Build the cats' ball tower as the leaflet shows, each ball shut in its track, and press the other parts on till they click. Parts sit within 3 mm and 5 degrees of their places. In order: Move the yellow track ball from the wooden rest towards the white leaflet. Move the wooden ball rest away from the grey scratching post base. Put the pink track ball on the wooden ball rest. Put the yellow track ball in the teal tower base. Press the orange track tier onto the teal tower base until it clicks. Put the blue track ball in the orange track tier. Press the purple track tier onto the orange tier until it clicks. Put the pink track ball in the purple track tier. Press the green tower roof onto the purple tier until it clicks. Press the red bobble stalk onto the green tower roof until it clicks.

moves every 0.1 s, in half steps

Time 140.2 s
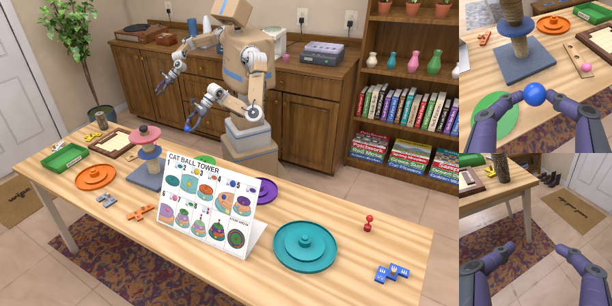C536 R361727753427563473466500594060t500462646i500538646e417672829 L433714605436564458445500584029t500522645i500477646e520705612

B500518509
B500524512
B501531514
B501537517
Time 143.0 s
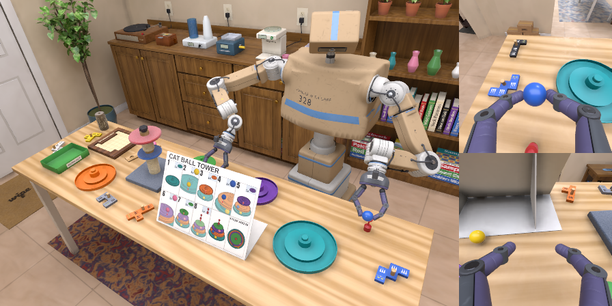C536 R466725532451562439422500562060t500462646i500538646e473672622 L605713444468564430409500542029t500522645i500477646e673706494

L491502498500502500500 B501543520
B500536516
L498502500 B500531514
B500525511
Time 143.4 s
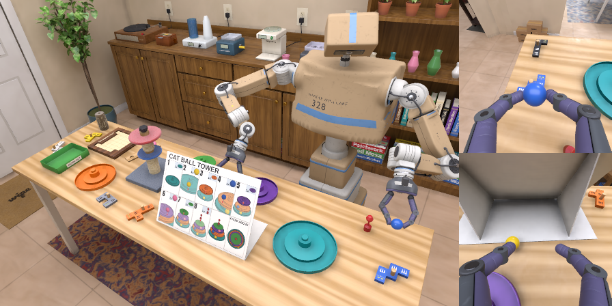C536 R482726512455563436418500557060t500462646i500538646e484672605 L626713433472564429407500537029t500522645i500477646e690706488

B500519508
B500512506
B500506503
hold
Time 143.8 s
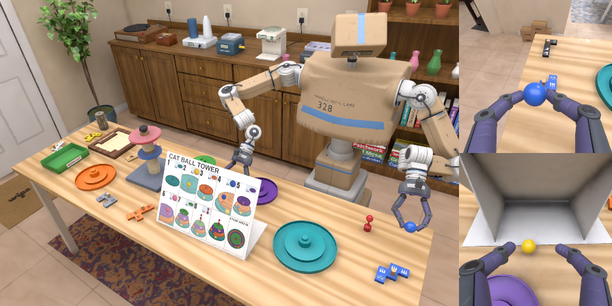C536 R488726506457563435417500556060t500462646i500538646e488672600 L634713430473564428406500535029t500522645i500477646e696706486

hold
R507522493t500502500i500498500 L499504496
R514542486t500503500i500495500
R507564475t500510499i500485498
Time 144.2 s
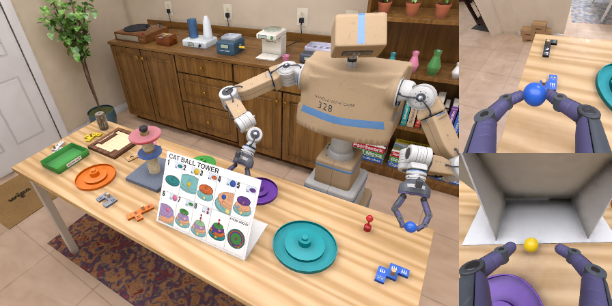C536 R490729505457563435417500556057t500463646i500536646e489675598 L634713430473564428406500535029t500522645i500477646e696706486

R495570466t500504500i500495500e511520480
R487566465t500499500i500502500e508506473
R484554470t500504501i500497501e504496473
R485542478t500504500i500496500e503492477
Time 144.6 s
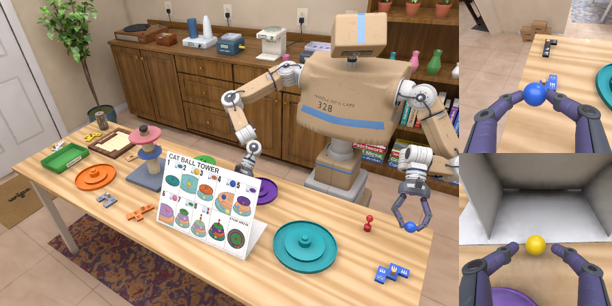C536 R488742499457563435417500556047t500467646i500531646e491677592 L634713430473564428406500535029t500522645i500477646e696706486

R488530484i500496500e502490484
R492518489t500505500i500495500e499490492
hold
Rt500504500i500496500
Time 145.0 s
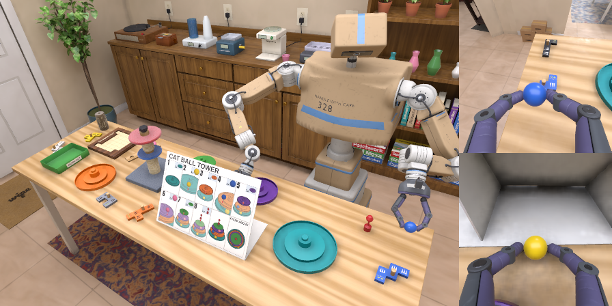C536 R487746497457563435417500556034t500474646i500525646e492676588 L634713430473564428406500535029t500522645i500477646e696706486

Rt500501500i500499500
Rt500511497i500483495
Rt500522491i500468486
R497504496t500530486i500459477
R495508495i500460478
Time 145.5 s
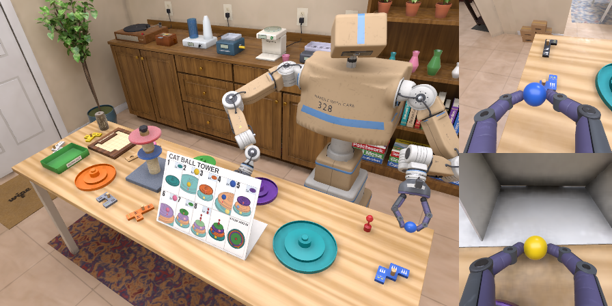C536 R487746497457563435417500556029t500477645i500523646e492676588 L634713430473564428406500535029t500522645i500477646e696706486

R495510493t500529487i500459478
R497508494
hold
hold
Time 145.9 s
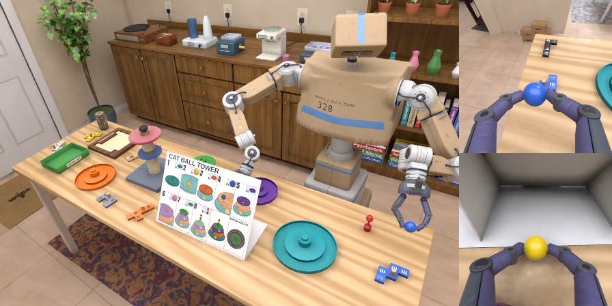C536 R486746496457563435417500556029t500477645i500523646e492676588 L634713430473564428406500535029t500522645i500477646e696706486

R497488496e493482505
R499468496e488466504
R509442491e488460502
R524434487500496500500
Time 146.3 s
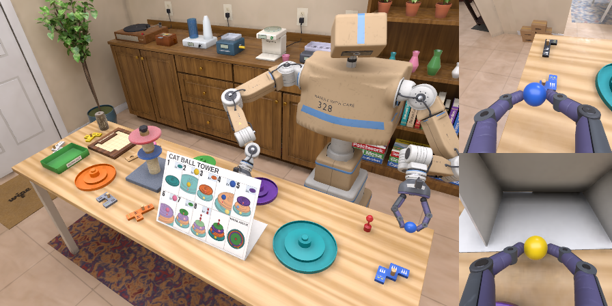C536 R486741496457563435417500556029t500477645i500523646e491672587 L634713430473564428406500535029t500522645i500477646e696706486

R551448475500488500500
R578474465500480500500
R591496459500476500500
R597506456500476500500
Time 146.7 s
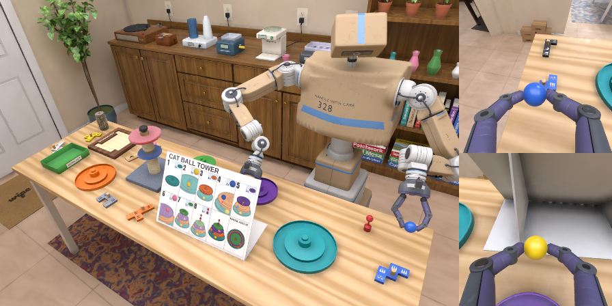C536 R501732490465562430411500545029t500477645i500523646e492669582 L634713430473564428406500535029t500522645i500477646e696706486

R597510456500476500500
R595510457500476500500
R595510457500476500500
R597510456500476500500
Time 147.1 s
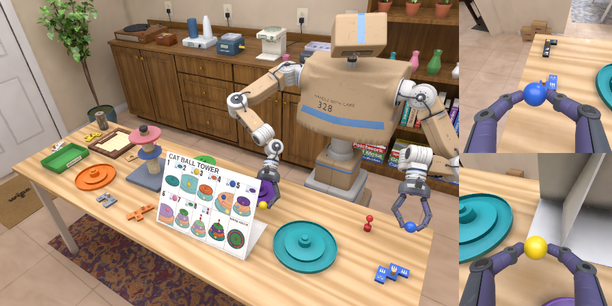C536 R522733481477562425404500529029t500477645i500523646e498671572 L634713430473564428406500535029t500522645i500477646e696706486

R599510456498476500500e537496448
R595510457498478498500e539486446
R595508457500476498500e545480443
R587508460500478500500e546480449
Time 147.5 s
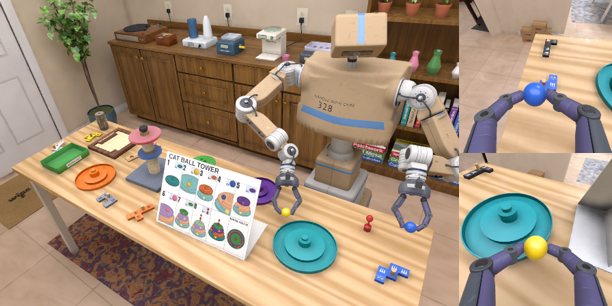C536 R543734472490561422401500513029t500477645i500523646e508670560 L634713430473564428406500535029t500522645i500477646e696706486

R570506468500482500500
R549506477500488500500
R525506489500492500500
R507504495
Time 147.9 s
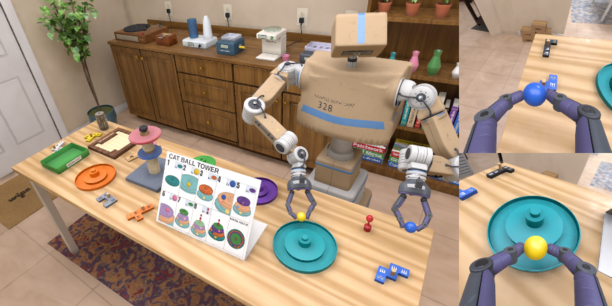C536 R554735467497561421400499504029t500477645i500523646e514669554 L634713430473564428406500535029t500522645i500477646e696706486

hold
hold
R498520498e503496495
R498536498e511498490
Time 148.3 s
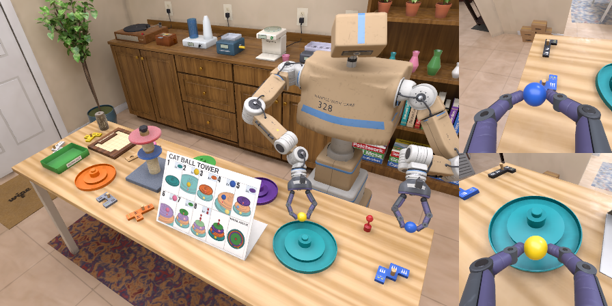C536 R555735467497561421400500503029t500477645i500523646e515669554 L634713430473564428406500535029t500522645i500477646e696706486

R498544500e511504492
R498544500e508514499
R498536500
R498528500t500522491i500468485
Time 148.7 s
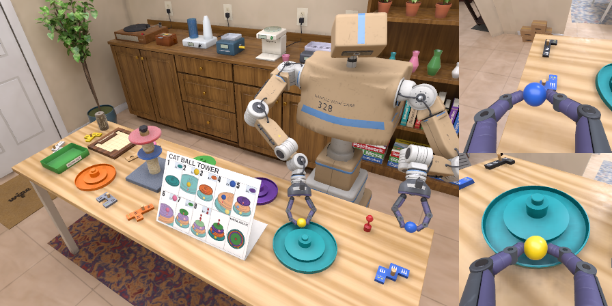C536 R555744467498561421400500503029t500477645i500523646e517671553 L634713430473564428406500535029t500522645i500477646e696706486

R498516498t500508498i500488497
Rt500499500i500501500
Rt500497500i500503500
Rt500495500i500504500
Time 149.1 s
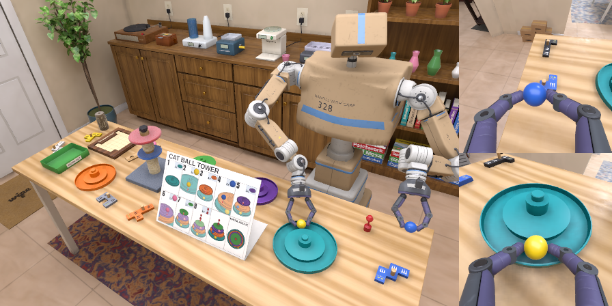C536 R555745467497561421400500503034t500475645i500525646e518672553 L634713430473564428406500535029t500522645i500477646e696706486

Rt500491500i500508500
hold
Rt500496500
hold
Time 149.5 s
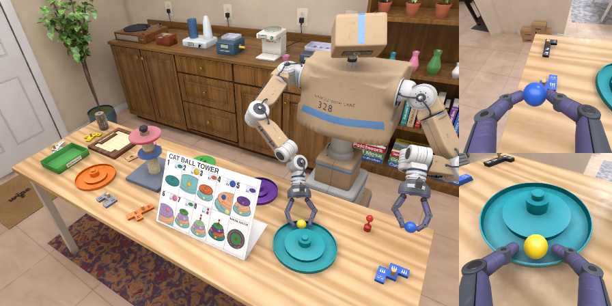C536 R555746467497561421400500503049t500467645i500533646e518672553 L634713430473564428406500535029t500522645i500477646e696706486

Rt500500501
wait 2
R499488504t500497500i500503501
R498470514
R492450527i500503500
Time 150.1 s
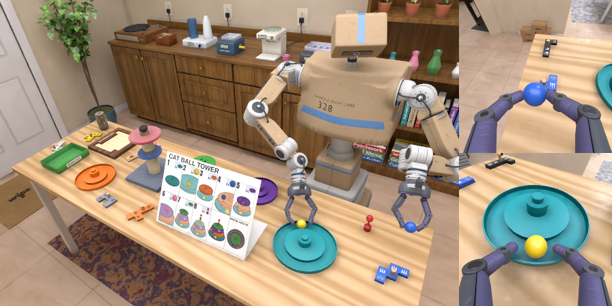C536 R555742468498561421400500503053t500465646i500535647e516670553 L634713430473564428406500535029t500522645i500477646e696706486

R483442539500502500500t500495500i500505500
R467450551502508500500
R450466559506516499500
R435478568506520497500i500502500
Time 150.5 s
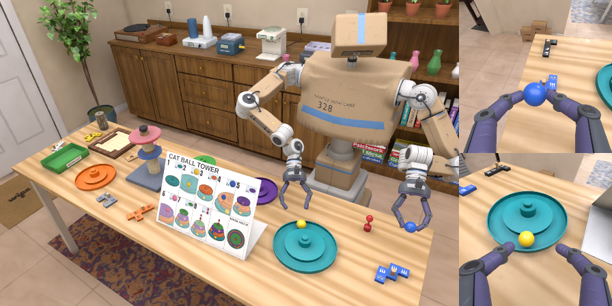C536 R549732479493562422400500508062t500460646i500539647e507664559 L634713430473564428406500535029t500522645i500477646e696706486

R427486569506520497500
R427492569506520499500 Lt500473489i500543475
R427494569508520499500
R427494569508520499500
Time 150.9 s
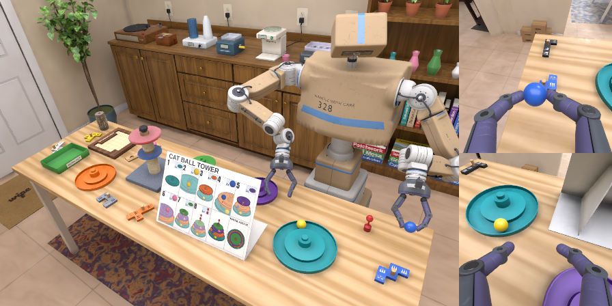C536 R535728494484565426402501522063t500460646i500540647e497661570 L634713430473564428406500535029t500523646i500477646e696706486

R428494564506520499500
R441496553506516499500
R459500536504512499500
R476504517
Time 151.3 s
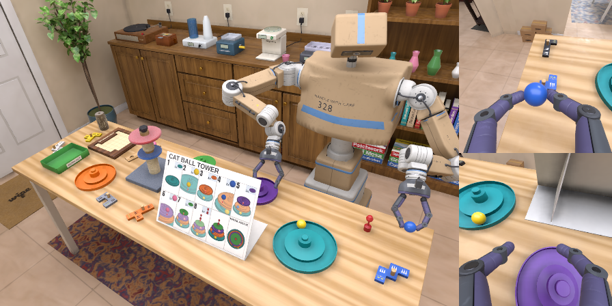C536 R524726506477567430405501532063t500460646i500540647e492658579 L634713430473564428406500535029t500523646i500478645e696706486

R486506504
hold
hold
hold
hold
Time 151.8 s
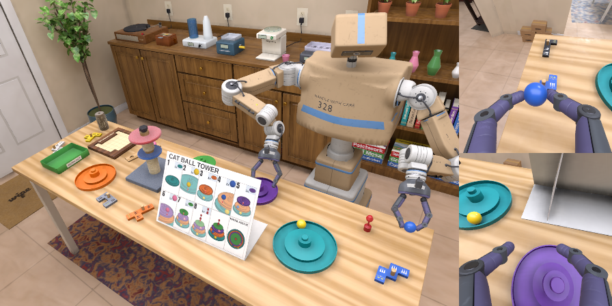C536 R522726506476568430406500533063t500460646i500540647e492658579 L634713430473564428406500535029t500523646i500478645e696706486

R496506499 Lt500471487i500541477
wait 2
R496506499 B501498500
B502492501
B504483501
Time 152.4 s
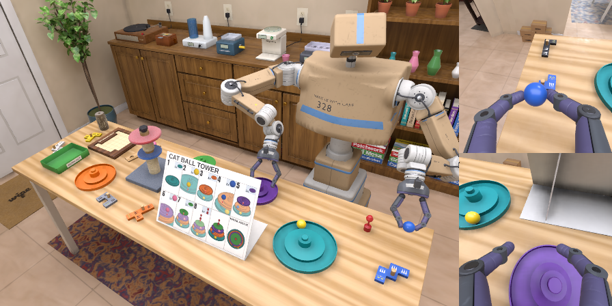C536 R520726507476568430406500533063t500460646i500540647e491658580 L632713430473564428406500535029t500523646i500478645e695706487

B507473502
B510464502
B512455502
B513448503
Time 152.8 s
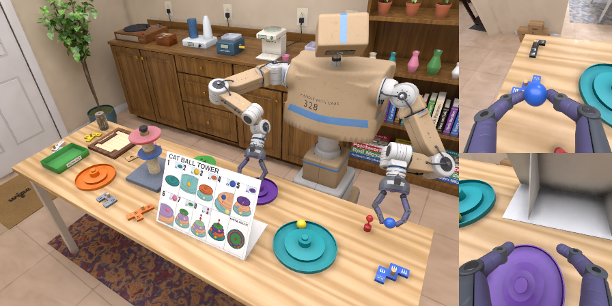C536 R505726512476568430405500533063t500460646i500540647e477658584 L617713436473564428406500535029t500523646i500478645e682706492

R494506499 B515441503
B517436503
B518433504
B518431504
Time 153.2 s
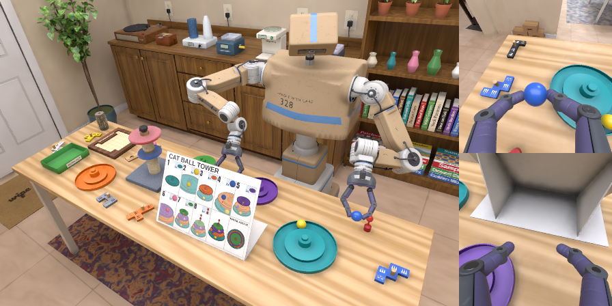C536 R480726520477568430405501532063t500460646i500540647e451658592 L593713445474564428406500533029t500523646i500478645e657706501

B518431504
B518431504
B518430504
B517434503
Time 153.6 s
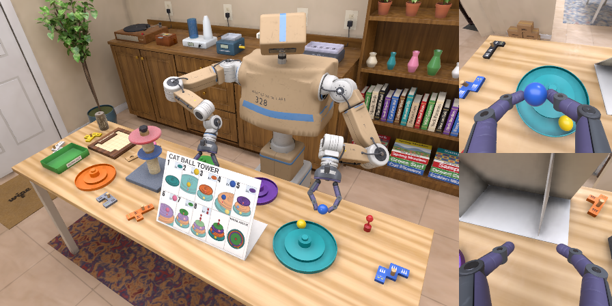C536 R453726529478568430405500531063t500460646i500540647e424658600 L566713455475564427405500532029t500523646i500478645e630706512

B516439503
B514446503
B513452502
B511460502
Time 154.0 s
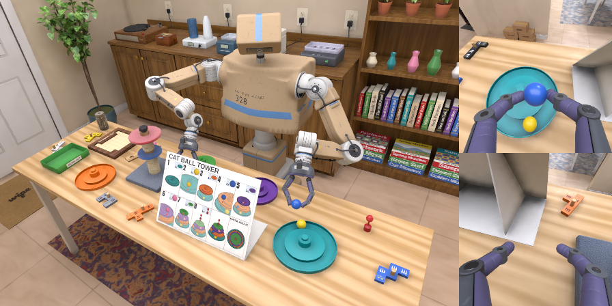C536 R432726535478567429405501530063t500460646i500540647e401658606 L546713462476564427405500532029t500523646i500478645e609706520

B508469502
B505479501
B503488500
hold
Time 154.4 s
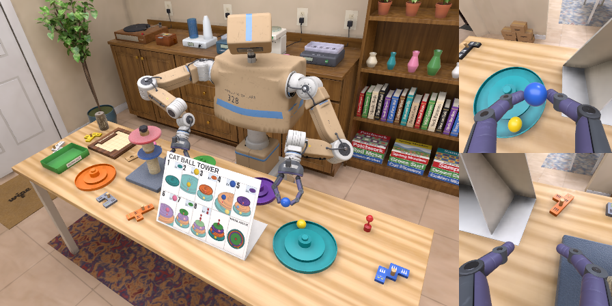C536 R424726537479567429404501530063t500460646i500540647e391658609 L539713464476564427405500531029t500523646i500478645e599706523

hold
hold
hold
R508488495500502500500
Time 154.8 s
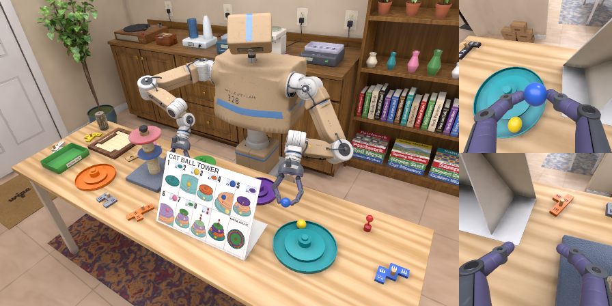C536 R424726537478568429404500530063t500460646i500540647e391658609 L539713464476564427405500532029t500523646i500478645e599706523

R519466490500504500500
R533438485498506500500e558420416
R540418482498508500500e589370403
R540406482500510502500e613340419
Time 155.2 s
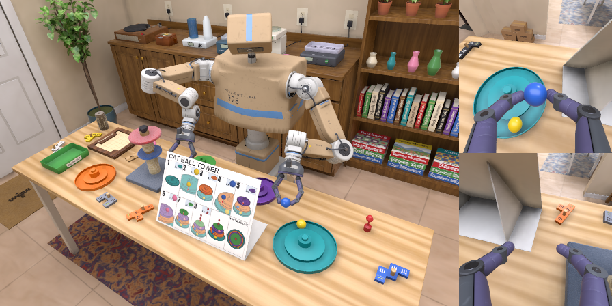C536 R433712535476566429405501533064t500460646i500540647e401644595 L539713464476564427405500531029t500523646i500478645e599706523

R536400482500514504500e620330450
R527396487500516502500e618336490
R517394490500514502500e601346528
R490398499500510502500e552380563
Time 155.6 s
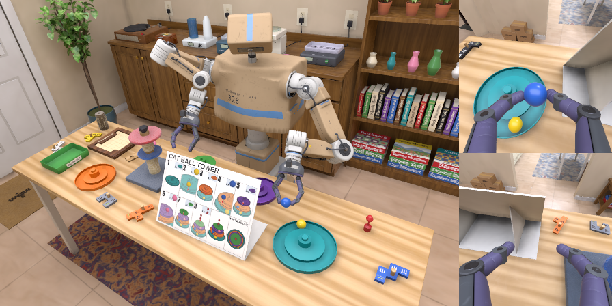C536 R438692533469565431409500541064t500460646i500540647e421613592 L539713464476564427405500531029t500523646i500478645e599706523

R461404508500508502500e500418582
R433420517500508500500e461454590
R416436520500508500500e443476594
R404456526498506500500e435496593
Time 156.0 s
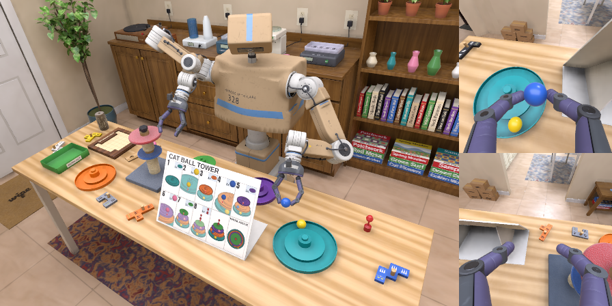C536 R424673537464565432411500546064t500460646i500540647e415603609 L539713464476564427405500532029t500523646i500478645e599706523

R398472528498506500500e435510591
R390486529500506500500
R388492529500506500500 Lt500471486i500541478
R390500529500506502500
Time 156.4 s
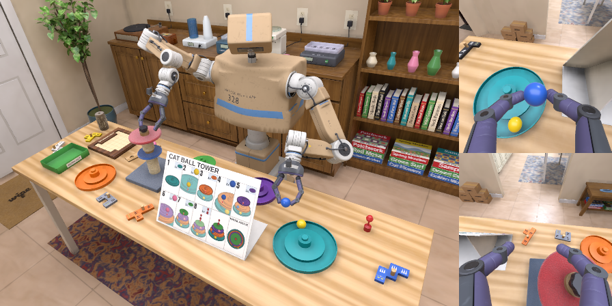C536 R402670544462564433413500550064t500460646i500540647e400609627 L539713464476564427405500532029t500523646i500477645e599706523

R392504529498506502500
R390510531498506502500
R392514531498506500500
R392518529498508500500
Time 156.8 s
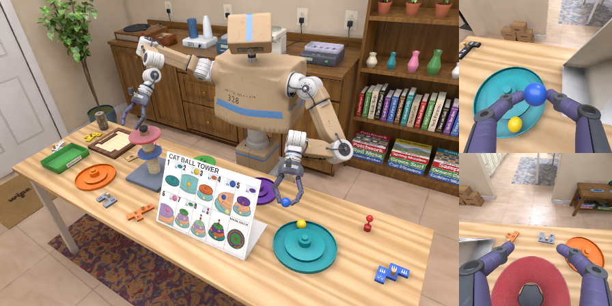C536 R380671550459563434415500553064t500460646i500540647e391621643 L539713464476564427405500532029t500523646i500477645e599706523

R392526529500508502500
R394536529500510502500
R398544528498510502500
R404556528496510502500
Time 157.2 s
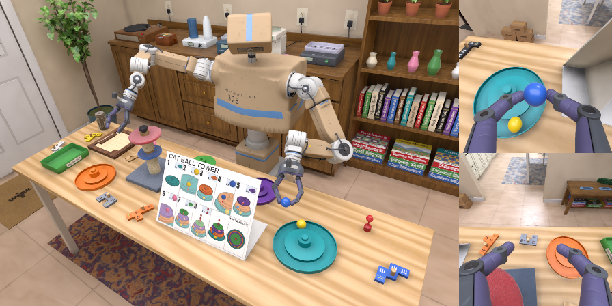C536 R359679557454563437419500558064t500460646i500540647e387632652 L539713464476564427405500532029t500523646i500477645e599706523

R414564525496512502500
R420578522498514502500
R427584517498512502500
R433592517496512502500
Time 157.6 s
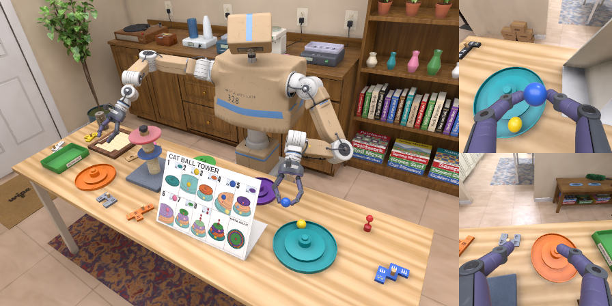C536 R342694562448561440424500565064t500460646i500540647e385641655 L539713464476564427405500532029t500523646i500477645e599706523

R441594516496512502500
R445600515496512502500
R449602511496512502500
R449604511496512502500
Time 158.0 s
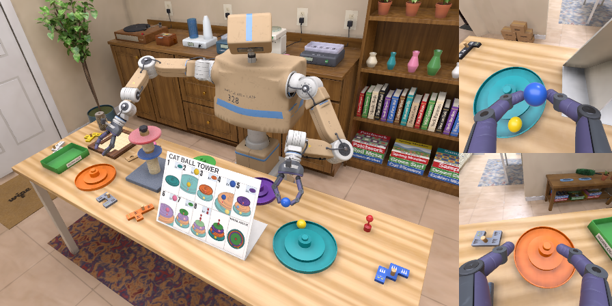C536 R331714566442560444430500572064t500460646i500540647e384648653 L539713464476564427405500531029t500523646i500477645e599706523

R455598510496512502500
R465578508498510502500
R476558502498506502500
R488532499
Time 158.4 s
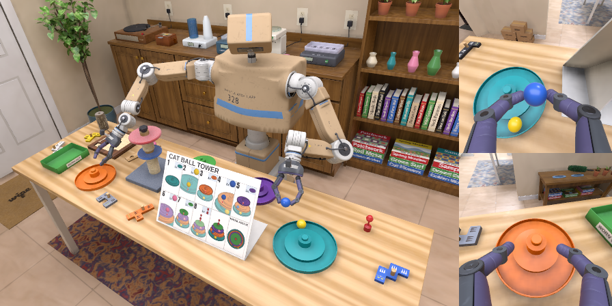C536 R324728568438558447435500576064t500460646i500540647e383655646 L539713464476564427405500531029t500523646i500477645e599706523

hold
hold
R500504496
R497506494
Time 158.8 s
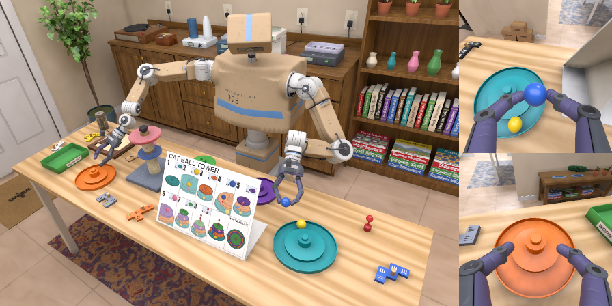C536 R324729568438558447435500576064t500460646i500540647e383656646 L539713464476564427405500531029t500523646i500477645e599706523

R493516491
R486528485
R480542478
R473550474
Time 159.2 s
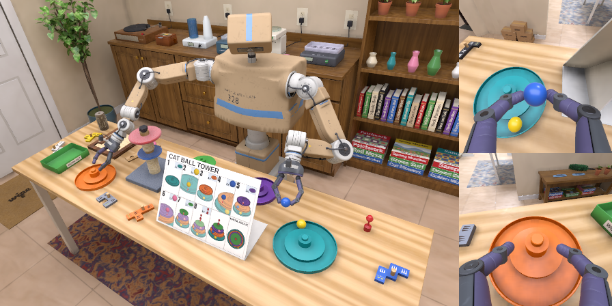C536 R321735565438558447435500576064t500460646i500540647e383659641 L539713464476564427405500531029t500523646i500477645e599706523

R476544478500502500500
R482534484t500505500i500495500
R486528485
R487524487t500505500i500495500
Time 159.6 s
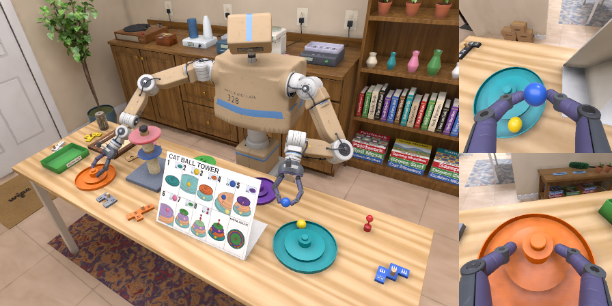C536 R317741562438558447435500576056t500464646i500536647e385665633 L539713464476564427405500531029t500523646i500477645e599706523

R491516493t500505500i500495500
R496508496t500505500i500495500
Rt500505500i500495500
Rt500505500i500499500
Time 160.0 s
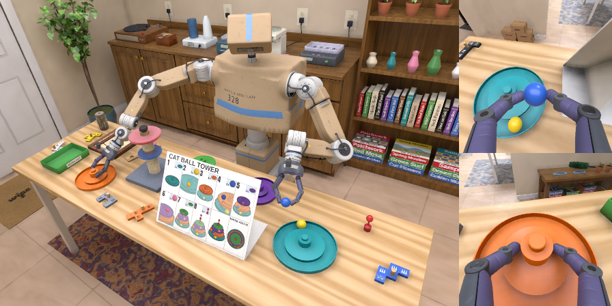C536 R317742561438558447435500576045t500470646i500532647e385666631 L539713464476564427405500531029t500523646i500477645e599706523

Rt500505500
Rt500506500
Rt500511497i500483496
R496502498t500520492i500465487
Rt500528487i500453478 Lt500471486i500541479
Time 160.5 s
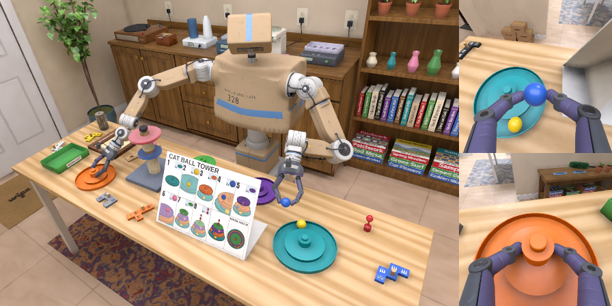C536 R317742561438558447435500576040t500474646i500531647e385666631 L539713464476564427405500531029t500523646i500477645e599706523

Ri500455479
Rt500529488
hold
R498492498i500455479
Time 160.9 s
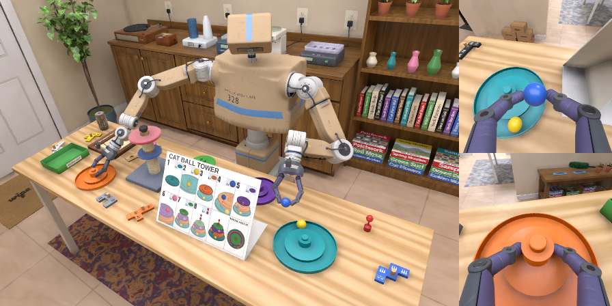C536 R317742561438558447435500576039t500475645i500530646e385666631 L539713464476564427405500531029t500522645i500477646e599706523

R498474498
R498450504
R499432514500502500500
R504434540500508500500
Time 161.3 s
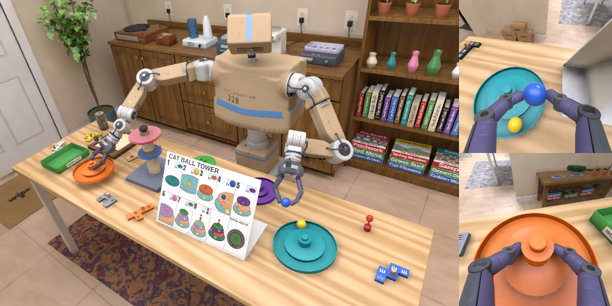C536 R317730564437558448436500577039t500475645i500530646e384659637 L539713464476564427405500531029t500522645i500477646e599706523

R509454571500518500500
R511474593500526498500
R512486603500528498500
R514492605502528500500
